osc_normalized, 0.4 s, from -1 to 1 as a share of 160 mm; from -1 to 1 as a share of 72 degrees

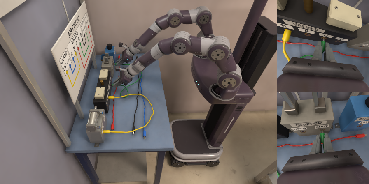R 651 -221 60, 70 -8 -71, 3 -99 13, 14. L 652 12 60, 69 -9 -72, 0 -99 13, 14. Base. Camera 498 835 787, 1 -72 -70, -100 1 -2

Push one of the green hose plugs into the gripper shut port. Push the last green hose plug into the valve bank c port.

[0.024, -0.001, 0.002, 0.000, 0.000, 0.000, 1.00, 0.028, 0.005, -0.003, 0.000, 0.000, 0.000, 0.99, -0.002, 0.000, 0.000]
